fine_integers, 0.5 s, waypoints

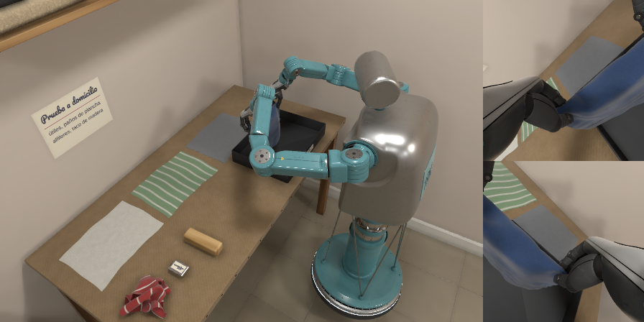R 558 -105 1043, -17 0 -99, 99 0 -17, 0, tips 16 41 123, 21 56 125, 4 57 125. L 558 107 1042, -17 0 -99, -99 0 17, 2, tips 16 -40 123, 21 -56 125, 4 -57 124. Base. Camera -123 1148 2006, 43 -60 -68, -84 -54 -6
55755,-10506,104268,-21347,-21334,1841,36,1573,4115,12336,2129,5630,12472,432,5673,12480,55783,10738,104216,21273,-21356,-1806,151,1555,-3969,12346,2079,-5561,12480,408,-5679,12445,0,0,0

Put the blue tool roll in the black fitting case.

55699,-10534,104223,-21392,-21379,1744,0,1637,4735,12134,2089,5144,12291,444,5641,12408,55784,10679,104233,21332,-21395,-1751,0,1569,-4600,12143,2110,-5115,12351,416,-5504,12368,0,-784,-1
